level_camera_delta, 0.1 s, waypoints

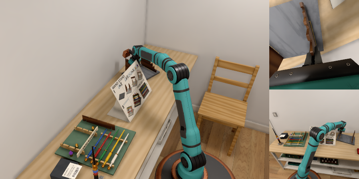R 0 1155 1836, -22 95 23, -72 0 -69, 6. Camera 2004, 1 60 80, 100 -2 0

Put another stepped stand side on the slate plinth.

R500506500499499499494
